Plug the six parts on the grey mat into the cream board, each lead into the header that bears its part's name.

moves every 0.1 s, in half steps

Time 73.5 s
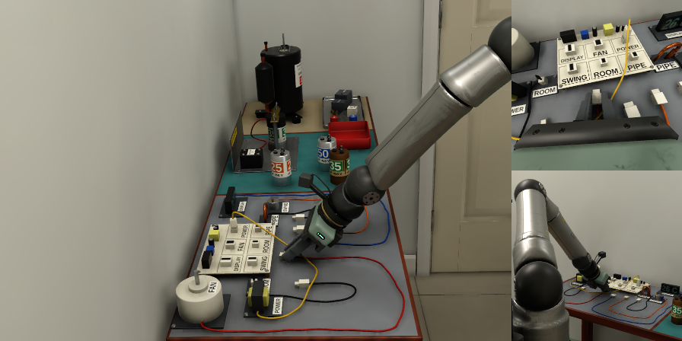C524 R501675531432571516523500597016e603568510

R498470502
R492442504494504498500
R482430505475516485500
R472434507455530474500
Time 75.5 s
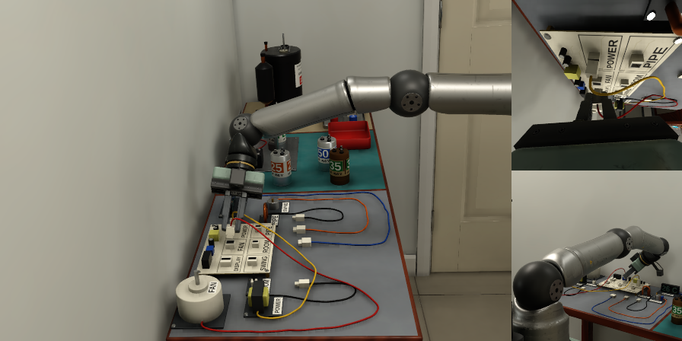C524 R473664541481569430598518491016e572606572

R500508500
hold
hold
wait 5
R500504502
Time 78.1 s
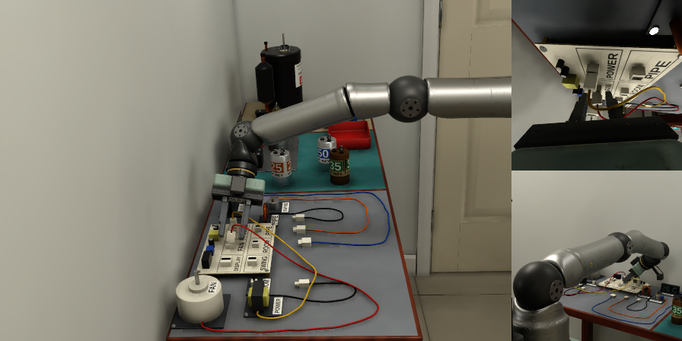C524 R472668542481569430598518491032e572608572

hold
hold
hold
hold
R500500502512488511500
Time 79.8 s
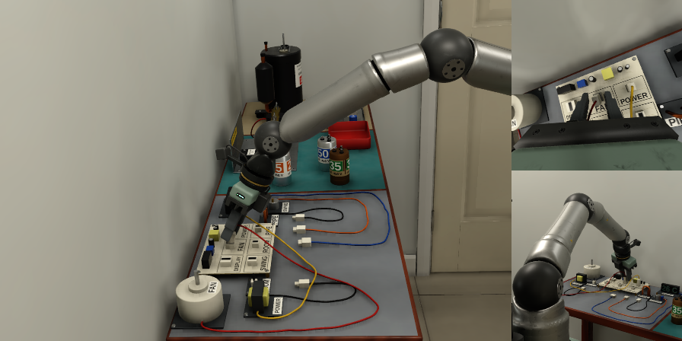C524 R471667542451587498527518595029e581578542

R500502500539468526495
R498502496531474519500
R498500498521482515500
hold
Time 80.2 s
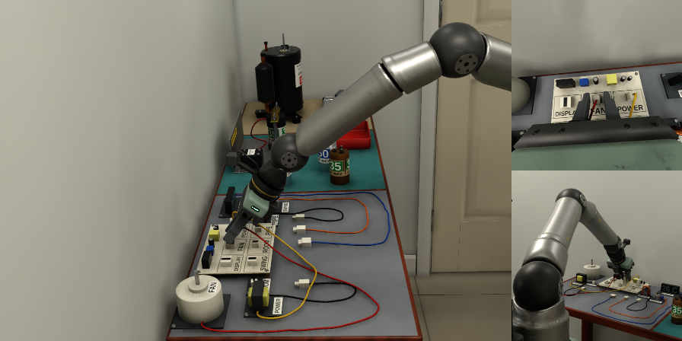C524 R471667541439579505509500600024e585575536

R500500500502498502500
hold
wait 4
R500500500500500500476
hold
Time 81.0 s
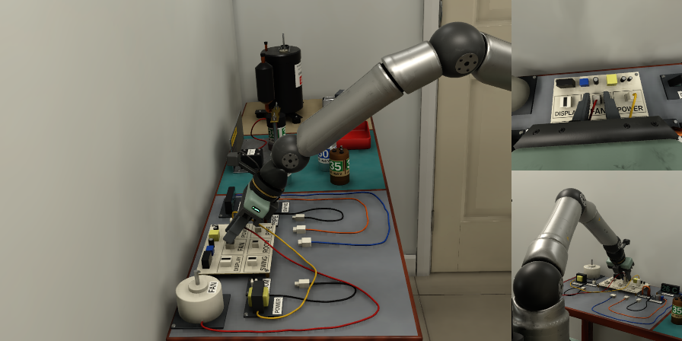C524 R471667541439579505509500600012e585574536

hold
hold
R500502500500500494500
R500506502499500486500
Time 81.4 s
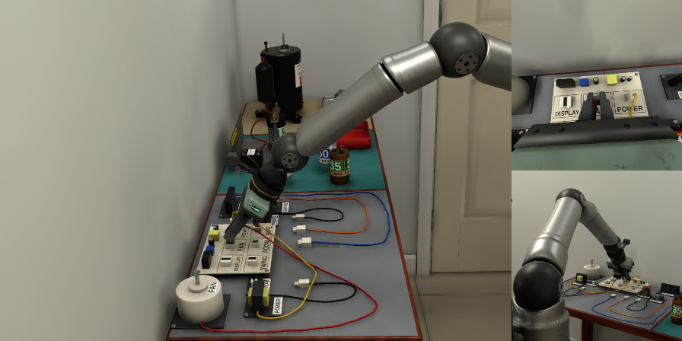C524 R471667541440580505509500600011e584575536

R498508502499502480500
R496512502499502478500
R494518502499500482500
R494524502
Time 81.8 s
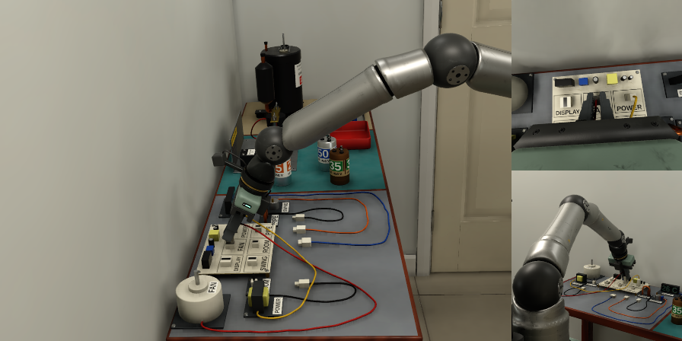C524 R470667541452588504509500600011e581580538

R494530502500500498500
R494534502
R494536502
R494532502
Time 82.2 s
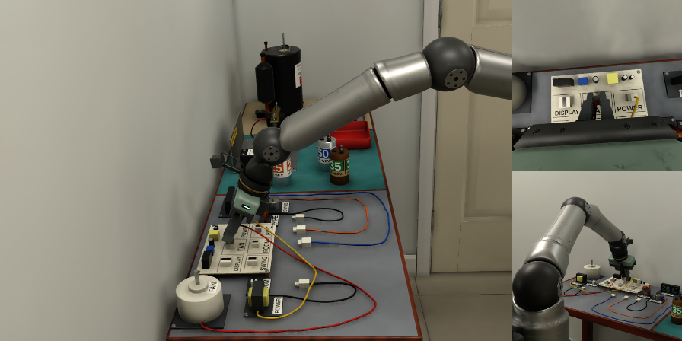C524 R470668541453588504509500600011e581582538

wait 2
R494534502
R492538502500500498500
R492540502
R492538502
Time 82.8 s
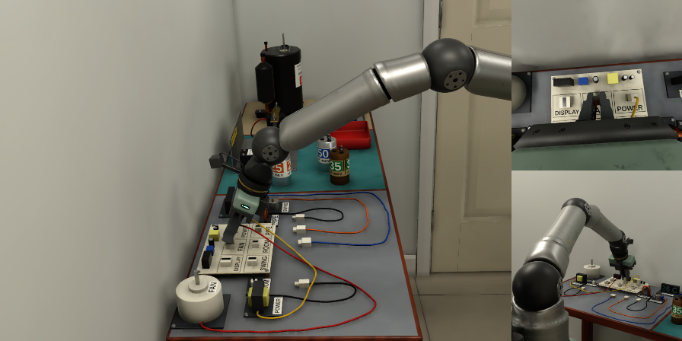C524 R470668541454589504509500600011e580582539

R496526500
R498516500
R500506500500502502500
R500500500
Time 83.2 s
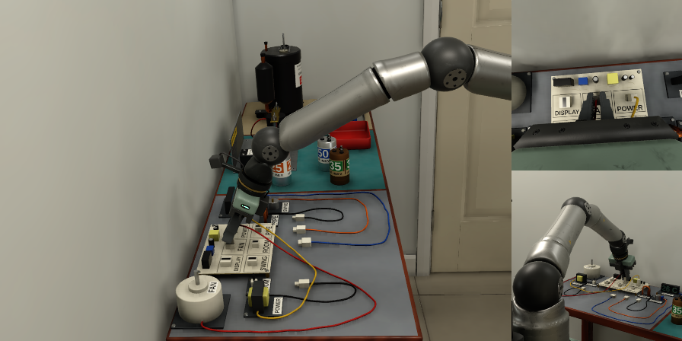C524 R470668541454589504509500600011e581581538

R500498500
hold
hold
R500500500500500500514
hold
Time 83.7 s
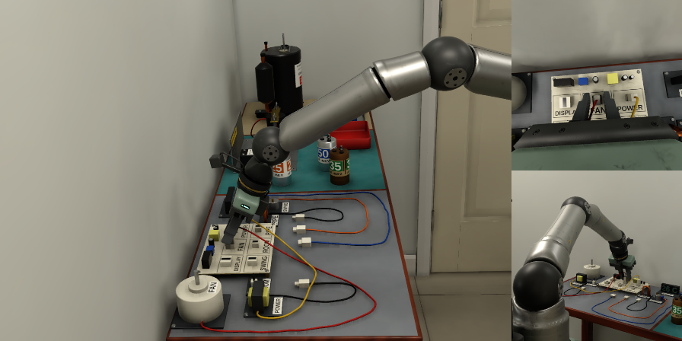C524 R470668541454589504509500600025e581581538

hold
hold
hold
R514476501
R532450499
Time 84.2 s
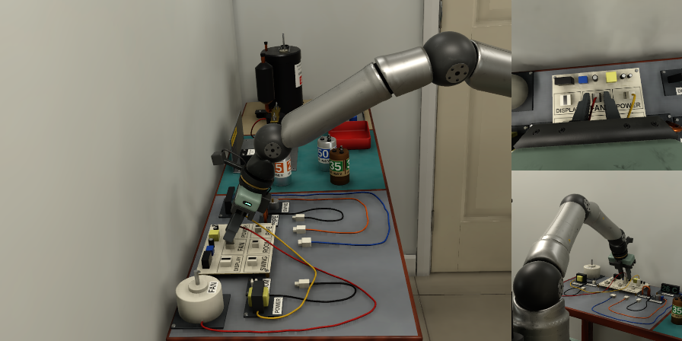C524 R472665542454588504509500600025e582579538

R556438500500500502500
R578448501500498504506
R594462504502498508500
R602480504502498510505
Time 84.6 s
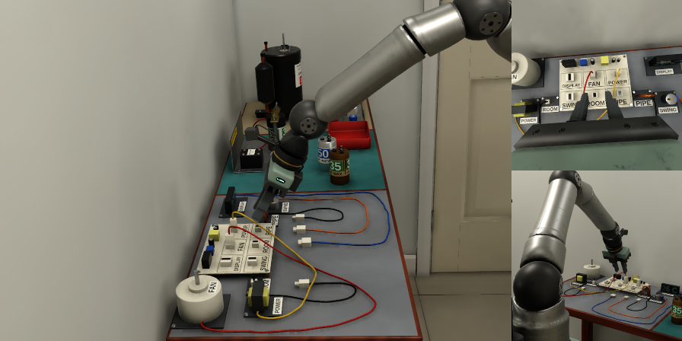C524 R490654542449586504508500600036e595558537

R604502506502498510500
R602516508502498510503
R590530506502498510500
R574536505502498508500
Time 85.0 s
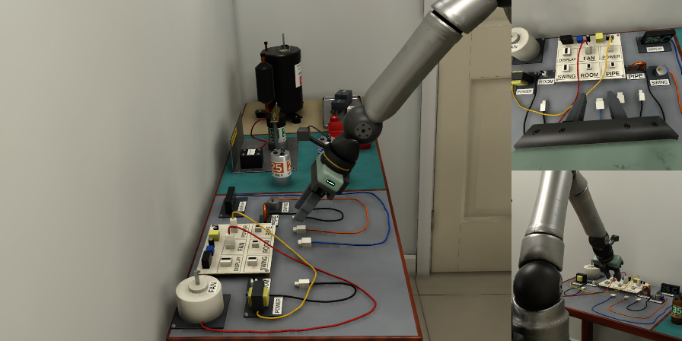C524 R509657543442582504506500600039e606545539

R548538504502498506500
R524534503
R510522500
hold
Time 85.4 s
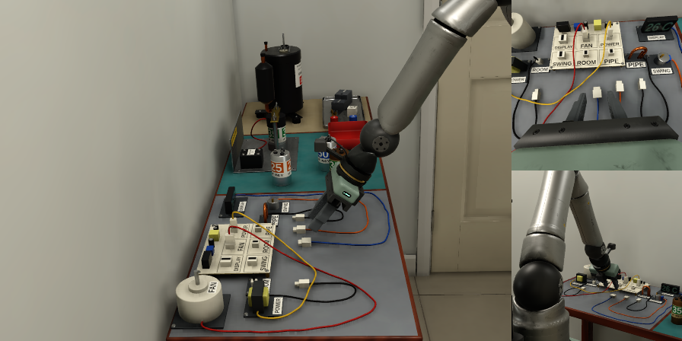C524 R516664543440580504505499600039e606545541

hold
hold
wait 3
R492518502500500504497
R484534501500498510494
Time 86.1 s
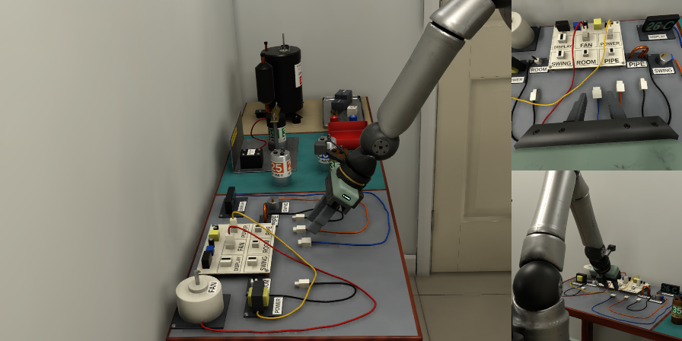C524 R515667544439579504505500600033e605546541

R482540501499496514500
R486536501499496514500
R490530500500498510500
R494522500
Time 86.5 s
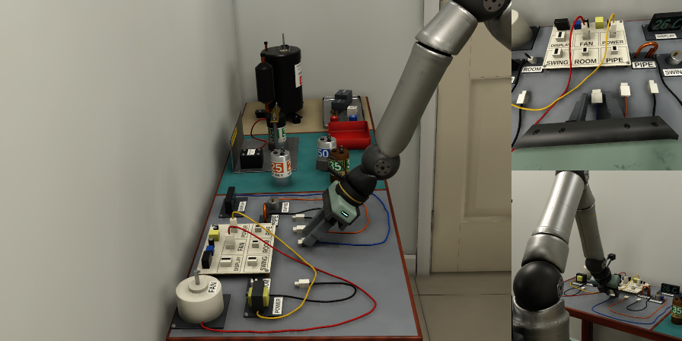C524 R512674544432573502503500600033e597552545

R498512500
hold
hold
R500500500500500500467
